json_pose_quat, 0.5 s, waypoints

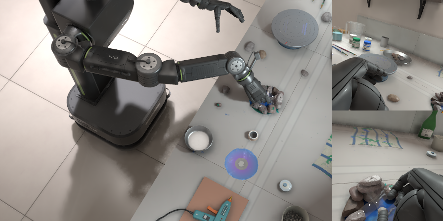R 744 52 31, 28 38 -89, 81 -59 0, 11, tips 15 22 91, 14 56 92, 5 36 62, -8 34 55, -18 32 49. L 515 199 138, 70 -47 -55, -60 -79 -10, 81, tips 13 10 103, 18 -89 104, 3 -89 105, -11 -90 102, -24 -88 86. Camera 891 -742 1494, -27 35 -90, 86 51 -6
{"right": {"position": [0.744, 0.052, 0.031], "rotation": [0.107, -0.864, -0.442, -0.214], "gripper": 0.011, "thumb": [0.015, 0.022, 0.091], "index": [0.014, 0.056, 0.092], "middle": [0.005, 0.036, 0.062], "ring": [-0.008, 0.034, 0.055], "little": [-0.018, 0.032, 0.049]}, "left": {"position": [0.515, 0.199, 0.138], "rotation": [0.112, 0.825, -0.304, 0.463], "gripper": 0.081, "thumb": [0.013, 0.010, 0.103], "index": [0.018, -0.089, 0.104], "middle": [0.003, -0.089, 0.105], "ring": [-0.011, -0.090, 0.102], "little": [-0.024, -0.088, 0.086]}}

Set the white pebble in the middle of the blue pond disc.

{"right": {"position": [0.723, 0.024, 0.106], "rotation": [0.113, -0.865, -0.441, -0.212], "gripper": 0.028, "thumb": [0.013, 0.011, 0.091], "index": [0.013, 0.067, 0.091], "little": [-0.018, 0.033, 0.050]}}
